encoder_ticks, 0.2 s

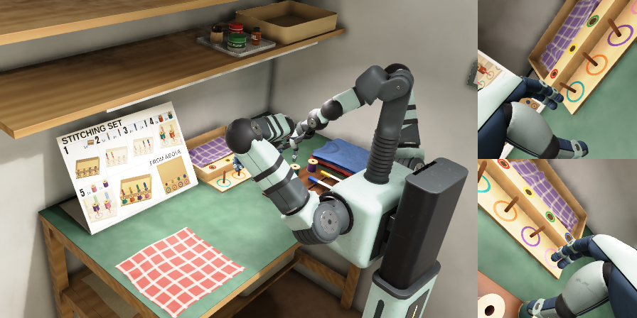R joints 152 20 53 125 54 -4 9, 454 -95 113, 0 0 -100, 100 0 0, 55, tips 12 5 105, 20 73 106, 6 73 105, -8 34 55. L joints 141 27 66 125 69 -1 6, 453 101 111, 0 0 -100, -100 -1 0, 55, tips 12 -5 105, 20 -73 105, 5 -73 105, -8 -34 56. Torso joints 563. Base. Camera -504 1067 976, 61 -60 -51, -66 -75 7
3776,2270,2648,3467,2665,2001,2148,55,12,5,105,20,73,106,6,73,105,-8,34,55,3652,2351,2802,3466,2835,2042,2114,55,12,-5,105,20,-73,105,5,-73,105,-8,-34,56,563,0,0,2048

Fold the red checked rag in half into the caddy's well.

3778,2265,2652,3468,2666,1997,2153,56,12,5,105,20,73,106,6,73,105,-8,33,56,3654,2357,2802,3471,2835,2043,2113,55,12,-5,104,20,-73,105,5,-73,105,-8,-34,56,563,-4,16,2050
